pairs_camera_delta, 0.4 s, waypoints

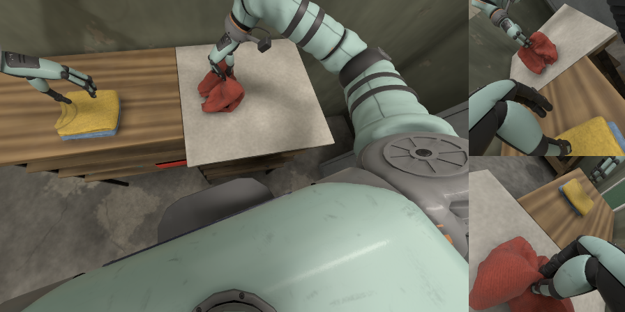R -29 -243 474, 10 27 96, -98 21 5, 0, tips 13 31 106, 18 42 106, 4 43 105. L -386 -149 388, -6 31 95, -90 39 -18, 44, tips 13 -11 105, 18 -68 106, 4 -68 105. Base. Head -20 63. Camera 476, 6 -30 -95

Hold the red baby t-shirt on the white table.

R: position x=+36 y=+6 z=+43 rotation rx=-1.6 ry=-7.6 rz=+2.2 thumb thumb_x=+4 thumb_y=+30 thumb_z=-14 index index_x=-2 index_y=-19 index_z=-10 middle middle_x=+1 middle_y=-8 middle_z=-5 | L: position x=+0 y=+0 z=+0 grip=-1 thumb thumb_x=+0 thumb_y=+1 thumb_z=+0 index index_x=+0 index_y=+0 index_z=+0 middle middle_x=+0 middle_y=-1 middle_z=+0 | base forward=+0 left=+0 turn_left=+0.0
